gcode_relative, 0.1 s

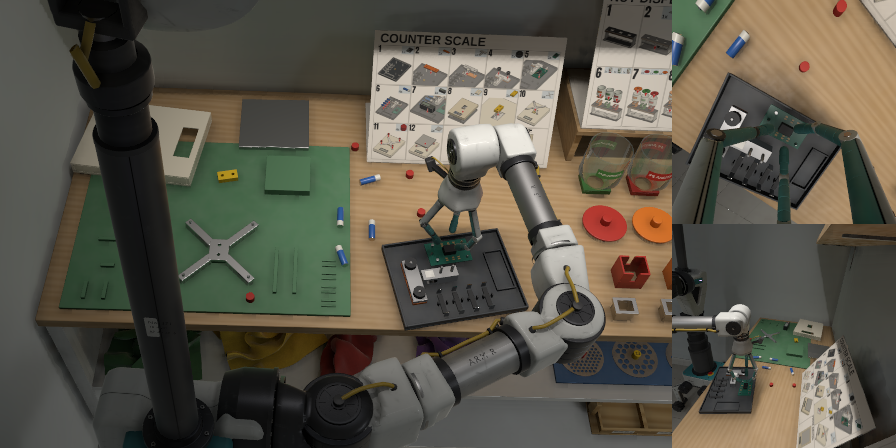R 592 -428 849, 4 -3 -100, 25 -97 4, 34, tips 0 -23 200, 20 12 200, -20 12 200. Base. Camera -349 -182 2161, 59 -1 -81, 5 -100 5

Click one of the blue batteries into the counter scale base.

G91 G1 X0.1 Y0.0 Z6.0 A0.0 B0.0 C0.0 S34.1
